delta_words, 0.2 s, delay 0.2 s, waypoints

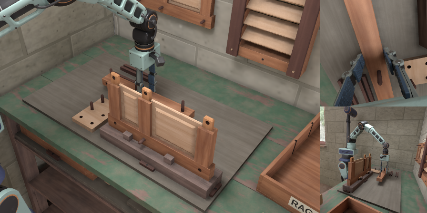R -35 790 1073, 3 100 2, -60 4 -80, 49. Base. Camera 878, 1 62 78, 100 -2 0

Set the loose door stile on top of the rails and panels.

R right 20 up 66 near 30 tipaway 9 cw 2 tipright 12 close 10 B500500500
